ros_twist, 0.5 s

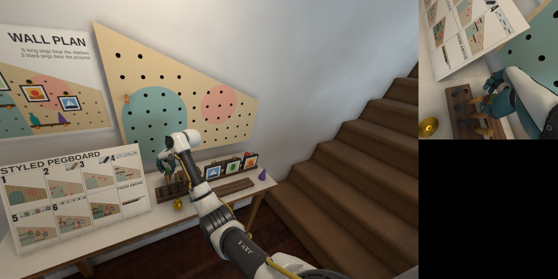R 632 -280 135, 0 0 -100, 86 50 0, 26, tips 15 26 124, 24 67 125, 6 67 125, -10 40 66, -21 39 60. Base. Head -40 26. Camera 125 -63 647, 63 -57 -52, -64 -77 8

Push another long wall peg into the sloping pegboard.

twist: {linear: {x: 0.002, y: -0.002, z: -0.024}, angular: {x: 0.01, y: 0.01, z: 0.00}}
gripper: {position: 0.027}
thumb: {thumb_x: 0.000, thumb_y: 0.000, thumb_z: 0.000}
index: {index_x: 0.000, index_y: 0.000, index_z: 0.000}
middle: {middle_x: 0.000, middle_y: 0.000, middle_z: 0.000}
ring: {ring_x: 0.000, ring_y: 0.000, ring_z: 0.000}
little: {little_x: 0.000, little_y: 0.000, little_z: 0.000}
cmd_vel: {linear: {x: 0.000, y: 0.000}, angular: {z: 0.000}}
head: {pan: 0.00, tilt: 0.00}
